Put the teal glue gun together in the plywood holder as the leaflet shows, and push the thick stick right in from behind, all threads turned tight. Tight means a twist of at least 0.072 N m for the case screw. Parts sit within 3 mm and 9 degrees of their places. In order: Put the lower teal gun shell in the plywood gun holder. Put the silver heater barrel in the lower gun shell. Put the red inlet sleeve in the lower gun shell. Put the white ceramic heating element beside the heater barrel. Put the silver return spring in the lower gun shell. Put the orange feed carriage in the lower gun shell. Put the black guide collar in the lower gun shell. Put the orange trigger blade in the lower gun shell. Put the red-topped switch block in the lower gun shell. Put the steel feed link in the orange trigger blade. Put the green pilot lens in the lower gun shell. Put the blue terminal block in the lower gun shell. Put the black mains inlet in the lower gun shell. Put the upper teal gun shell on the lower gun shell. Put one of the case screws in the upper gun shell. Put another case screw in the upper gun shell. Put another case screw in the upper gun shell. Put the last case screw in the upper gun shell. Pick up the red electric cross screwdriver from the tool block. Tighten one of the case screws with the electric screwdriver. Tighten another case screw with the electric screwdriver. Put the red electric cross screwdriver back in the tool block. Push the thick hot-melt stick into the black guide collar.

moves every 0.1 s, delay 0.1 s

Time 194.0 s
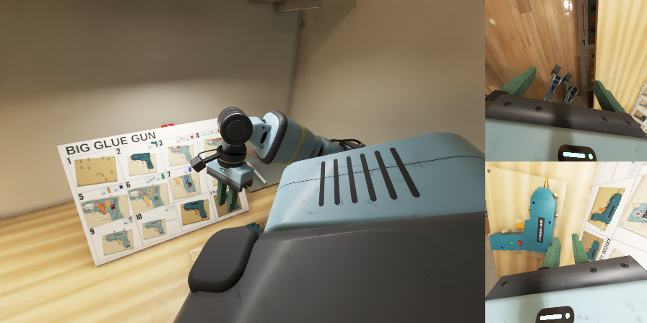C534 R490593347487598487430500572023e568569356 L405554194500600500492500600110e421534127 E430534

R506455530500532501500e501483504
R506454531500533501500
R507455532500533500500
R509459536500534500500
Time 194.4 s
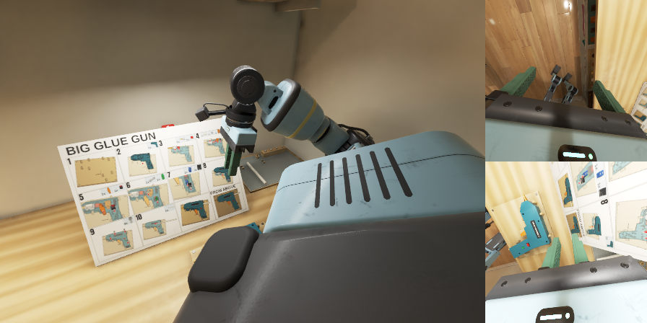C534 R493573360481598495473500596023e567563359 L405555194500600500492500600110e421534127 E430534

R511465541500534501500e502479503
R515476547500533501500e508480500
R518489553501531501500e506488499
R520503556501527501500e505499498
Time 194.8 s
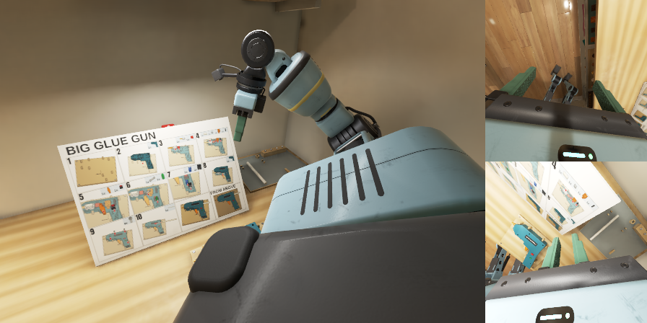C534 R499561381479598504523501597023e569555359 L405554194500600500492500600110e421534127 E430534

R521515557501524500500e506503497
R522525555501520500500
R522531554502517500500
R523534553502515500500
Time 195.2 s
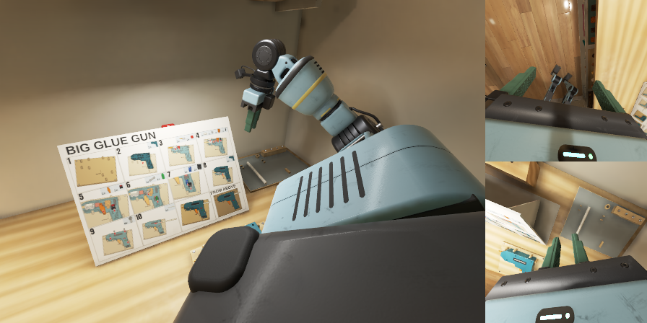C534 R508570405480597511553501585023e571557358 L405554194500600500492500600110e421534127 E430534

R522535552502514500500
R521537550502515500500
R520539549502517500500
R518541546502519500500
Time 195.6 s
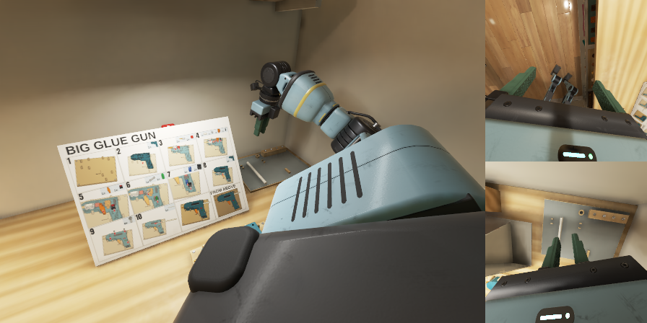C534 R517586427483597516572501570023e569556359 L405554194500600500492500600110e421534127 E430534

R515542541501520500500
R512538534502518500500
R510531527502515500500
R507524517502510500500
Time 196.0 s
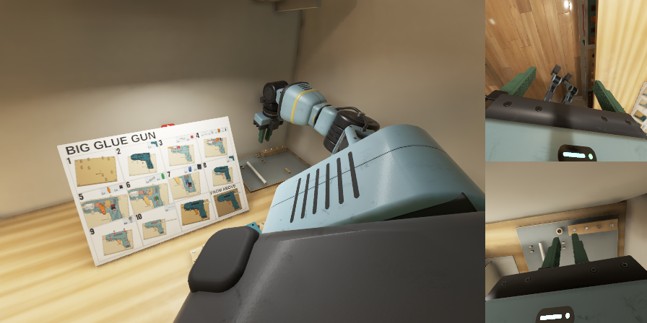C534 R522601442488597521588501547023e563552362 L405554194500600500492500600110e421534127 E430534

R504518509501505499500
R502511504
R501503502501500500500
R501501500
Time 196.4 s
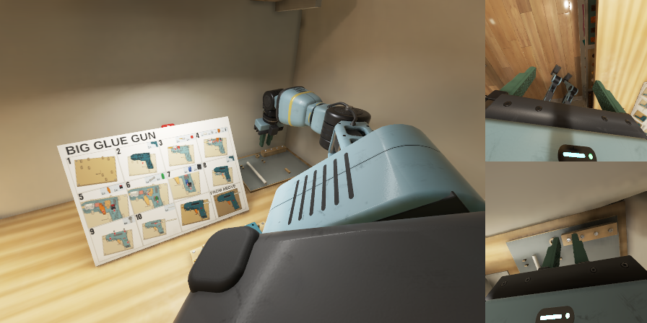C534 R523606445489597523590500543023e561551362 L405554194500600500492500600110e421534127 E430534

hold
R499501500500500500488
R500502500
R501504499499499500500
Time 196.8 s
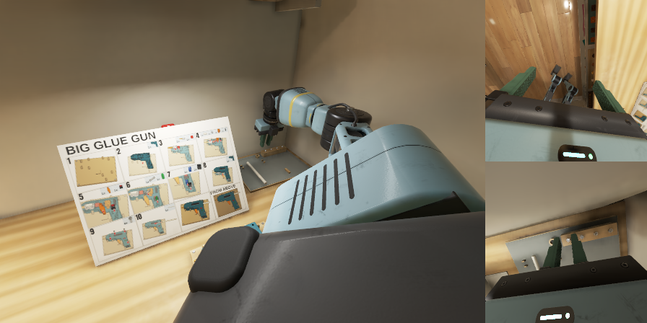C534 R523607445489597523590500543011e561551362 L405554194500600500492500600110e421534127 E430534

R502506498
R502505499
R502505499499500500500
R501506500
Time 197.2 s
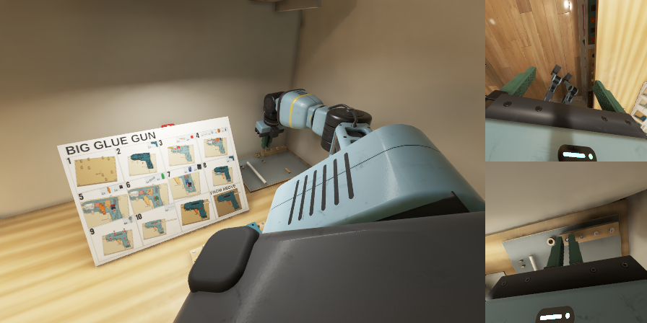C534 R524609444489597521590501543011e561551362 L405554194500600500492500600110e421534127 E430534

R500506500
R500506500
R500506500
R500505500
